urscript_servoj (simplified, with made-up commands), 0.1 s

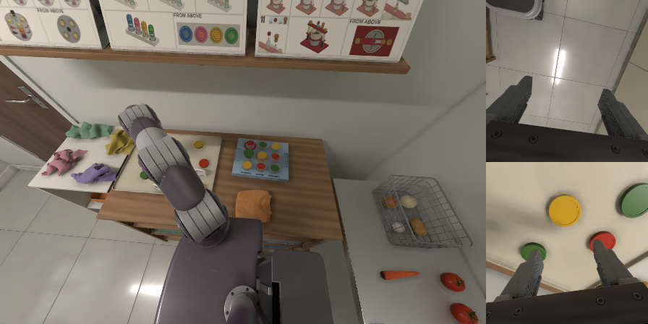R joints 48 54 26 57 3 31 -9, 437 -595 99, 17 -15 -97, 65 76 -1, 71. L joints 43 17 33 100 0 31 -43, 323 432 191, 0 0 -100, 0 100 0, 94. Torso joints 810. Base. Head -86 57. Camera -53 -70 842, 4 -54 -84, -100 -7 0
right: servoj([0.8335, 0.9448, 0.4481, 0.9874, 0.0449, 0.5337, -0.1622])
right: rq_move(63)
left: servoj([0.7495, 0.2967, 0.5743, 1.7375, 0.0000, 0.5340, -0.7496])
left: rq_move(0)
set_torso([0.810])
set_base([0.000, 0.000, 0.0000])
set_head([-1.4995, 0.9995])

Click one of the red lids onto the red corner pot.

right: servoj([0.7534, 1.0742, 0.3526, 0.8524, 0.0267, 0.6410, -0.0911])
left: servoj([0.7507, 0.2955, 0.5747, 1.7390, 0.0006, 0.5334, -0.7512])
set_head([-1.4977, 0.9996])
